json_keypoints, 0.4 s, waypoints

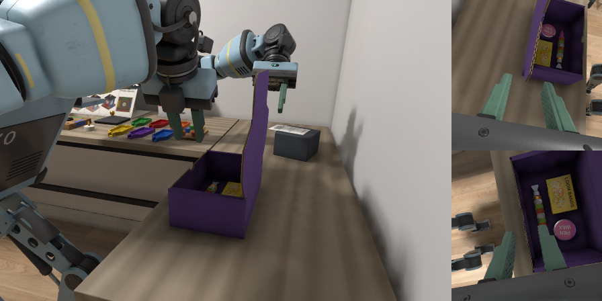R 526 -9 957, -2 43 -90, 100 1 -1, 30. L 650 215 980, 0 -68 -73, -100 0 0, 39. Base. Camera 708 -478 1096, -22 92 -32, 97 24 4
{"right": {"points": [528.1, -60.3, 1065.1, 501.3, -8.8, 957.2, 551.2, -8.5, 956.5]}, "left": {"points": [650.0, 296.1, 1067.9, 620.9, 214.5, 979.8, 679.9, 214.6, 979.9]}, "base": [0.0, 0.0, 0.000]}

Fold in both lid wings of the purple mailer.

{"right": {"points": [628.5, -181.8, 1114.2, 602.5, -127.7, 1007.4, 652.4, -127.2, 1007.1]}, "left": {"points": [650.3, 295.4, 1066.3, 625.5, 213.7, 978.3, 676.0, 213.9, 978.4]}, "base": [0.2, 0.0, 0.000]}
